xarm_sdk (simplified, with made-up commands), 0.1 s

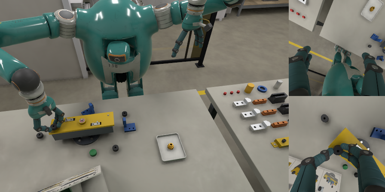R 455 -308 955, 0 0 -100, -69 72 0, 16, tips 0 -16 145, 12 17 146, -12 17 145. L 300 270 1152, 1 0 -100, 42 -91 1, 126, tips 0 75 145, 12 -74 147, -12 -74 147. Base. Camera 939 -50 1548, -69 15 -70, 20 98 2
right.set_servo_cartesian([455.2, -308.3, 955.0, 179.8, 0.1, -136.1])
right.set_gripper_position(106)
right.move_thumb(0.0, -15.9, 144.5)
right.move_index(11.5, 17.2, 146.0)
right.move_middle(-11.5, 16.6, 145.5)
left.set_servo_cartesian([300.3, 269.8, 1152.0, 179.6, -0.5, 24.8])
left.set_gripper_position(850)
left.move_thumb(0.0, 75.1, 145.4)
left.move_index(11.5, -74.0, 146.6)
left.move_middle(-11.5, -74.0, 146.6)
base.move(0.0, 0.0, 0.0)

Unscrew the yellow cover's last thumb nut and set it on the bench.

right.set_servo_cartesian([455.7, -306.4, 956.0, 179.8, 0.1, -107.1])
right.set_gripper_position(4)
right.move_thumb(0.0, 4.1, 135.5)
right.move_index(11.5, 1.2, 140.0)
right.move_middle(-11.5, 2.6, 140.5)
left.set_servo_cartesian([299.9, 270.3, 1151.9, 179.6, -0.5, 24.8])
